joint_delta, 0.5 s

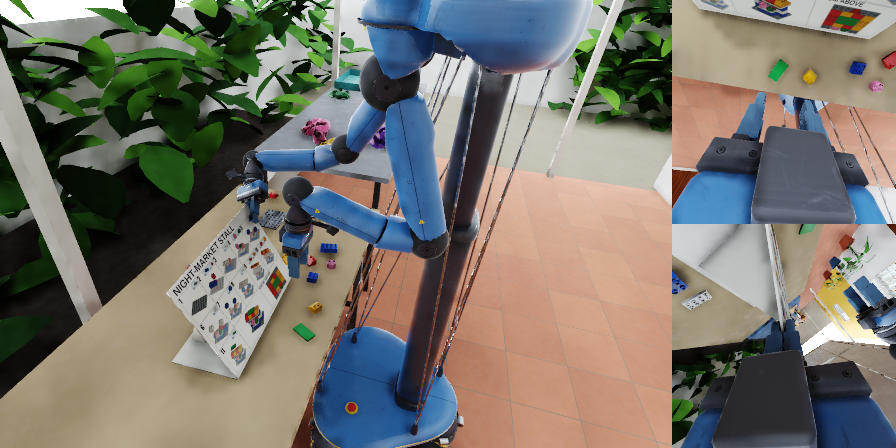R joints -10 23 60 58 -97 113, 487 49 222, -32 80 -51, -87 -4 50, 7. L joints 4 -27 136 0 -109 -4, 260 230 234, 0 0 -100, 0 -100 0, 50. Torso joints 804. Base. Camera -28 974 898, 21 -81 -55, -96 -28 5

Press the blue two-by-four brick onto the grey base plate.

R467501497505529516493 L503501500500500497500 B500500500
